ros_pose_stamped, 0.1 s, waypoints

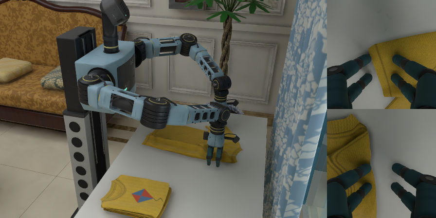R 531 -93 780, 0 -7 -100, -1 -100 7, 32, tips 18 -24 131, 19 24 131, -19 24 131, -19 -25 131. L 504 213 776, 0 -1 -100, 36 -93 1, 32, tips 19 25 131, 19 -24 131, -19 -24 131, -19 24 131. Base. Camera 637 -1226 1623, -25 85 -47, 96 28 0
right_pose: {position: {x: 0.5305, y: -0.0931, z: 0.7801}, orientation: {x: 0.999, y: -0.004, z: 0.001, w: 0.035}}
right_gripper: {position: 0.0320}
right_thumb: {thumb_x: 0.0182, thumb_y: -0.0238, thumb_z: 0.1305}
right_index: {index_x: 0.0186, index_y: 0.0244, index_z: 0.1310}
right_middle: {middle_x: -0.0186, middle_y: 0.0243, middle_z: 0.1312}
right_ring: {ring_x: -0.0186, ring_y: -0.0249, ring_z: 0.1311}
left_pose: {position: {x: 0.5043, y: 0.2126, z: 0.7759}, orientation: {x: 0.983, y: 0.183, z: 0.000, w: 0.003}}
left_gripper: {position: 0.0324}
left_thumb: {thumb_x: 0.0185, thumb_y: 0.0245, thumb_z: 0.1307}
left_index: {index_x: 0.0186, index_y: -0.0241, index_z: 0.1309}
left_middle: {middle_x: -0.0186, middle_y: -0.0237, middle_z: 0.1309}
left_ring: {ring_x: -0.0186, ring_y: 0.0244, ring_z: 0.1312}
base: {forward: 0.0000, left: 0.0000, turn_left: 0.000}

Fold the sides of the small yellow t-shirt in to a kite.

right_pose: {position: {x: 0.5340, y: -0.1020, z: 0.7785}, orientation: {x: 0.999, y: -0.004, z: 0.001, w: 0.037}}
right_thumb: {thumb_x: 0.0192, thumb_y: -0.0239, thumb_z: 0.1313}
right_index: {index_x: 0.0186, index_y: 0.0248, index_z: 0.1306}
right_middle: {middle_x: -0.0186, middle_y: 0.0247, middle_z: 0.1305}
right_ring: {ring_x: -0.0186, ring_y: -0.0229, ring_z: 0.1311}
left_pose: {position: {x: 0.5053, y: 0.2147, z: 0.7742}, orientation: {x: 0.983, y: 0.183, z: 0.000, w: -0.001}}
left_gripper: {position: 0.0318}
left_thumb: {thumb_x: 0.0185, thumb_y: 0.0235, thumb_z: 0.1316}
left_index: {index_x: 0.0186, index_y: -0.0239, index_z: 0.1307}
left_middle: {middle_x: -0.0186, middle_y: -0.0241, middle_z: 0.1308}
left_ring: {ring_x: -0.0186, ring_y: 0.0246, ring_z: 0.1307}
base: {forward: 0.0002, left: 0.0005, turn_left: -0.001}
